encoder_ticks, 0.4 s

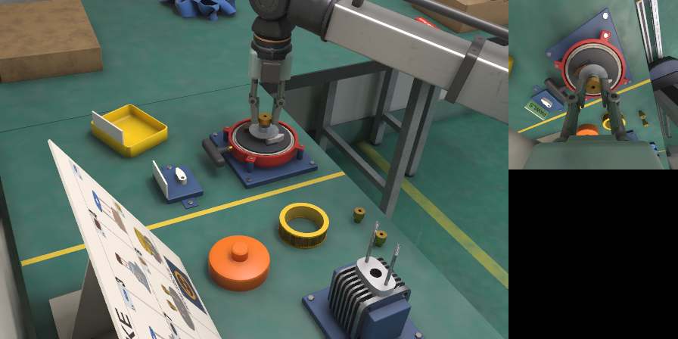R joints -36 98 176 183 0 -98 -117, 709 475 92, 0 0 -100, -45 -89 0, 24. Torso joints 539. Base. Camera -43 912 643, 69 -39 -62, -45 -89 6
1641,3160,176,183,2051,937,713,24,539,0,0,2048

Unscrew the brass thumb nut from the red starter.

1641,3160,177,184,2050,935,136,34,539,0,0,2048
